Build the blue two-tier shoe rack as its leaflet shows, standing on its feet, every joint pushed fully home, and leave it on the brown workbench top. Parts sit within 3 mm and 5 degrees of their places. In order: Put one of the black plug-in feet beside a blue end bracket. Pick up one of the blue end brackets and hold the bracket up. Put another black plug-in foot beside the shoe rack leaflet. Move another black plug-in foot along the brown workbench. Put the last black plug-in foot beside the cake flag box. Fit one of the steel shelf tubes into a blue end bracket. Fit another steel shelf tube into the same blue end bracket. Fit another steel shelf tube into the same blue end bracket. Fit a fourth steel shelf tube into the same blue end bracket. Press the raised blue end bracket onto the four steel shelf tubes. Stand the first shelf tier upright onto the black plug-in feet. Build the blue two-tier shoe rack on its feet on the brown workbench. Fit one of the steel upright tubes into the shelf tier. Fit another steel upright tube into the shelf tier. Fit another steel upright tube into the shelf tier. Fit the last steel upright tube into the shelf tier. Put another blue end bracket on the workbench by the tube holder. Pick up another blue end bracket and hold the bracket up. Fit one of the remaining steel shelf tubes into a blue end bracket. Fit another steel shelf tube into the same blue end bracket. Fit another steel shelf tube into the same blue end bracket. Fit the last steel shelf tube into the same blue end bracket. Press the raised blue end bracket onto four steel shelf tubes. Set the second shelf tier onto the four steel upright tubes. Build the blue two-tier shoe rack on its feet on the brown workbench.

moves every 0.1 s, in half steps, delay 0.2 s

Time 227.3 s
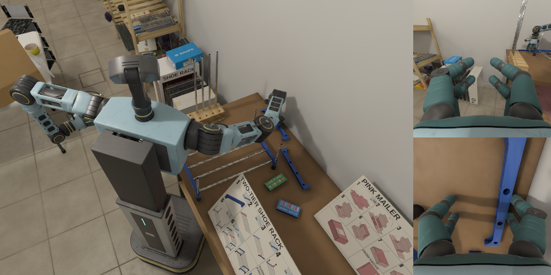C554 R587818501500600500591500542089t519449631i519554632m481552631r481448631e554743435 L358778492576499566566501424026t519521631i519479631m481479631r481521631e322702453

Rt500504500i500497500m500496500r500504500
Rt500504500m500496500r500504500
Rt500504500i500497500m500495500r500504500
Rt500504500i500497500r500504500
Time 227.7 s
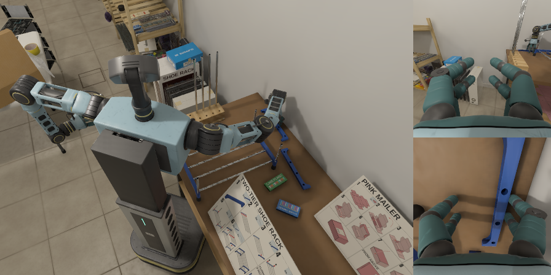C554 R587818501500600500591500542082t519453631i519551632m481548631r481452631e554743435 L358778492576499566566501424026t519521631i519479631m481479631r481521631e322702453

Rt500504500m500495500r500504500
Rt500504500i500497500m500495500r500504500
Rt500504500i500497500m500495500r500505500
Rt500504500m500495500
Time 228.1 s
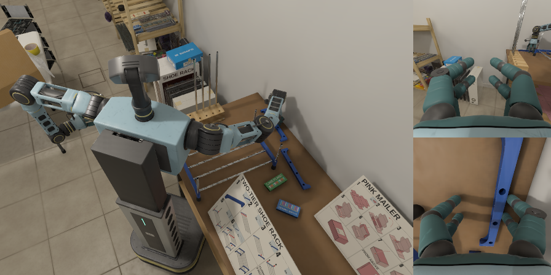C554 R587818501500600500591500542075t519458631i519549632m481543631r481456631e554743435 L358778492576499566566501425026t519521631i519479631m481479631r481521631e322702453

Rt500504500i500497500m500495500r500505500
Rt500504500i500497500m500495500r500505500
Rt500505500i500497500m500495500r500505500
Rt500505500i500497500m500495500r500505500
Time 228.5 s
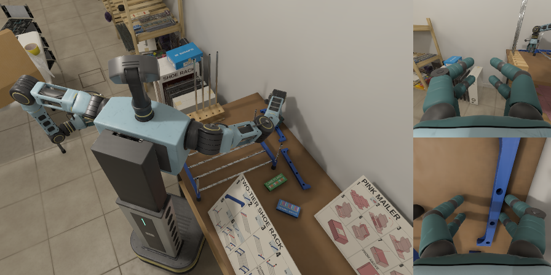C554 R587818501500600500591500542066t519463631i519545632m481537631r481462631e554743435 L358778492576499566566501425026t519521631i519479631m481479631r481521631e322702453

R500500498t500505500i500497500m500495500r500505500
Rt500505500i500496500m500495500r500505500
R498502498t500505500m500495500r500505500
Rt500506500i500496500m500495500r500505500
